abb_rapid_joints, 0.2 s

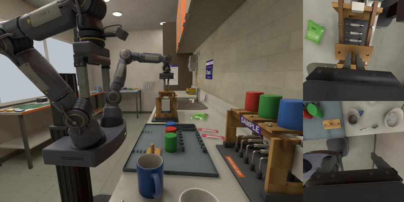R joints -18 -19 -21 96 -27 100 -8, 260 -384 304, 0 0 -100, 0 -100 0, 110. L joints 20 12 10 79 -22 85 -99, 435 389 236, -1 0 -100, -100 -1 1, 13. Torso joints 534. Base. Camera 469 -768 341, -14 97 -18, 99 13 -3
T_ROB_R: MoveAbsJ [-17.9,-19.1,-21.3,95.8,-27.3,100.1,-7.7], vmax, fine, tool0;
T_ROB_R: g_MoveTo 110.0;
T_ROB_L: MoveAbsJ [20.2,12.4,10.0,79.2,-22.2,85.4,-98.9], vmax, fine, tool0;
T_ROB_L: g_MoveTo 13.0;
Set_torso [533.7];
Set_base [0.0,0.0,0.0];

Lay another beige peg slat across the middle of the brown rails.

T_ROB_L: MoveAbsJ [20.6,12.6,9.7,80.7,-22.2,83.6,-98.9], vmax, fine, tool0;
T_ROB_L: g_MoveTo 0.0;
Set_base [0.0,0.1,0.0];
